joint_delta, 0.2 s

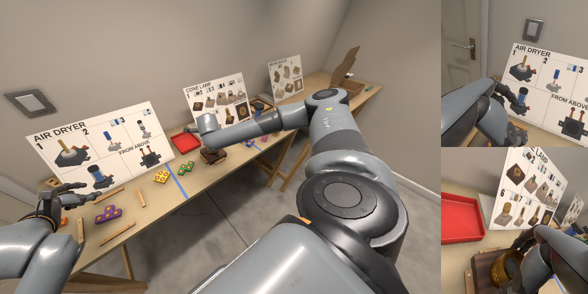R joints 66 75 -87 115 43 -76 112, 589 -304 85, 0 -1 -100, 71 -70 1, 59, tips 15 7 124, 27 82 125, 6 83 125, -14 43 57. L joints -1 38 -21 136 3 -68 99, 537 177 170, 46 -56 -69, -77 -63 -1, 29, tips 16 -15 123, 26 -77 125, 6 -44 74, -13 -40 66. Torso joints 696. Base. Head -33 45. Camera 119 -44 593, 59 -39 -71, -55 -84 0

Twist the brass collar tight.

R481580487527452708297506t501500500i501504500m500505499r500499505 L502500500500501498500499t500500500i500500500m500500500r500500500 T499 E501500
